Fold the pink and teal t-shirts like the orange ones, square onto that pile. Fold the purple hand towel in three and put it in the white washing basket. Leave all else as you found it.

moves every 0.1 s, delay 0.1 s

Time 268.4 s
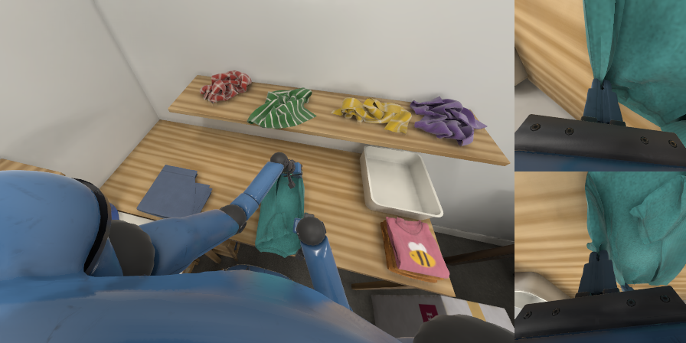C555 R546673305522591534404514525003e559652216 L555692377559578520420556520003e477638299

R485500502 L494502501498500492500
R486501502501499499500 L494502501498500492500
R487502502501499498500 L495503500498500492500
R488502502 L495502501498500492500
R493501501 L496502501499500495500
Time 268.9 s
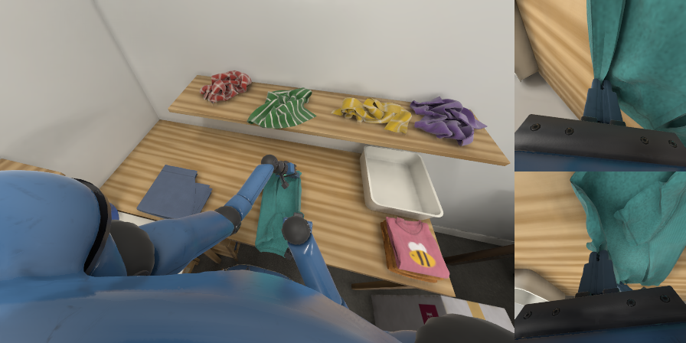C555 R539673306525590536404517524003e559652220 L552693377569570517428567518003e473639298

R498501500
hold
hold
R500500500500500499500
hold
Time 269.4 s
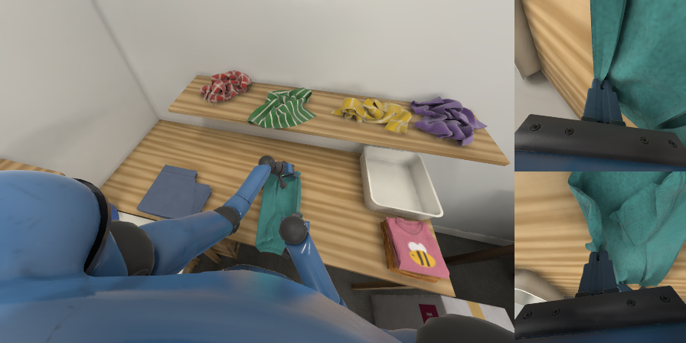C555 R538674306525590535404517524003e558653221 L551693377571568516430569518003e472640298

R500499500
hold
hold
R490505501 L500498500500500499500
R481509503 L500497500500500498500
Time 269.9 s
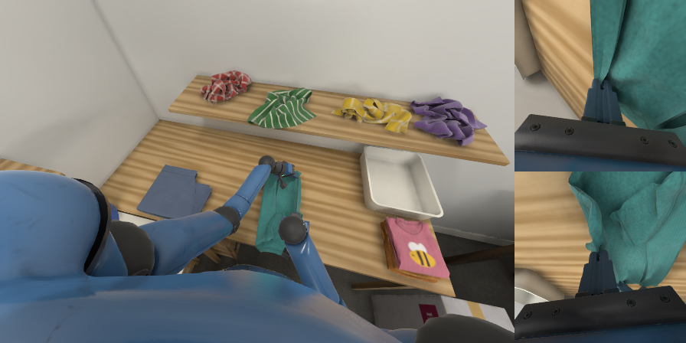C555 R537674306525590535405518524003e558653221 L552693377571568516430569518003e472640298

R479511504500501500500 L499498500500500497500
R481512504 L498499500500500497500
R483513503500500500500 L498500500499500498500
R484514502
R487515502 L500500500500500499500
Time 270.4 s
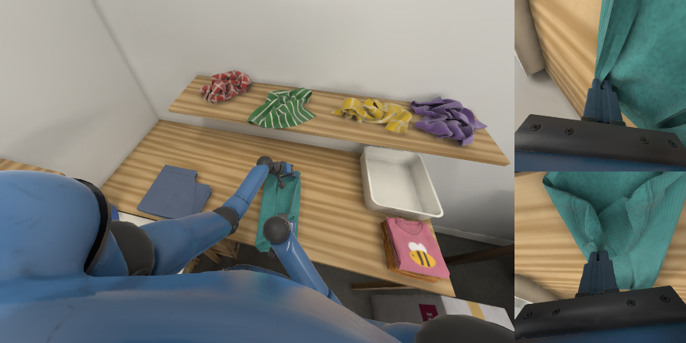C555 R527681308526590535405518525003e557653226 L551693377574565516433572517003e471640298

R489515502 L499500500
R491514501 L498500500500500499500
R493512501 L499500501500500498500
R495511500
R496509500 L500499500499500499500
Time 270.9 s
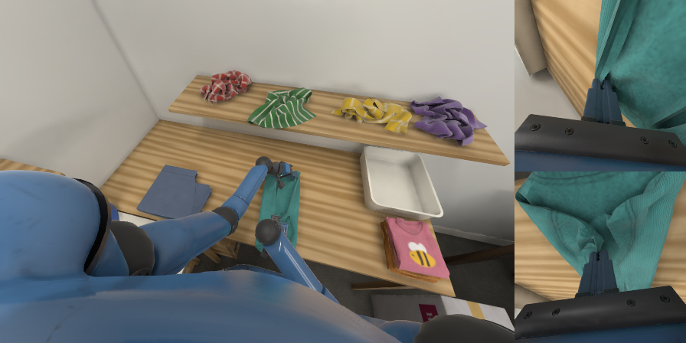C555 R521689309526590535405518525003e555653228 L551693377576563516435574517003e470640298

R498506500
hold
hold
hold
R497500500499500500500 L499500500501499500500
R494500501498500501522 L498500500501499500519
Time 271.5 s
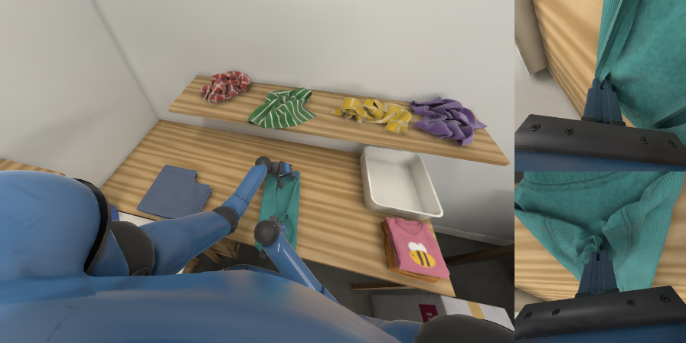C555 R521691309526590535405518525003e555653228 L551692377576563516435574517003e470640298

R494500501498500502500 L498498500
R496499501499500503500 L498495501
R497499501499500503500 L498496501
R498500500499500502500 L498498500500500501500
R498499500499500502500 L499498500
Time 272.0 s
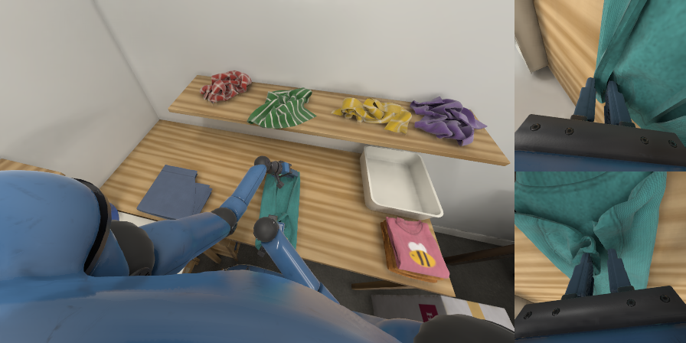C555 R518691310522592532404514524025e554653229 L549691378576563517434574517022e470641297

R498498501500500503500 L499497500500500502500
R497495501500500504500 L497496501502500506500
R497492501499500505500 L495494501503500510500
R496486501499501506497 L493491501503500512500
R496484501499501506500 L491489502502500511500
